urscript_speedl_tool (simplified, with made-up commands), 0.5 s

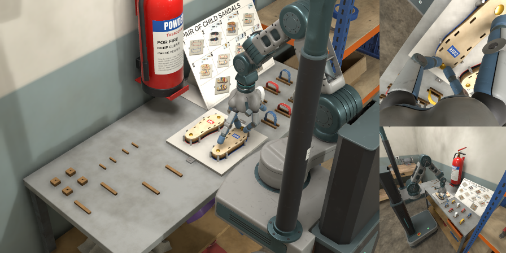R 182 1208 1475, 0 100 0, -74 -1 68, 11, tips 0 -15 158, 116 0 145, 0 15 157, -119 0 143. Base. Camera 1263, 0 63 77, 100 0 0

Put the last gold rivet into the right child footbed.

speedl(in_tool([0.000, 0.000, 0.000, 0.00, 0.00, 0.00]), a=5)
rq_move(227)
set_thumb([0.000, -0.013, 0.001])
set_index([0.004, 0.000, -0.003])
set_middle([0.000, 0.014, 0.002])
set_ring([-0.002, 0.000, -0.002])
set_base([0.000, 0.000, 0.000])
